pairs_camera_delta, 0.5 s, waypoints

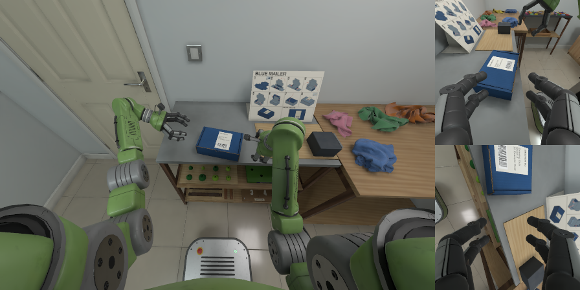R 180 11 626, 0 14 99, 23 -96 14, 69, tips 18 -43 147, 18 42 147, -18 42 146, -18 -42 147. L -157 -76 687, 88 31 35, -3 79 -61, 71, tips 19 43 146, 18 -44 147, -18 -43 146, -18 43 146. Base. Camera 1535, 0 -61 -79

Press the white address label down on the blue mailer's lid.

done
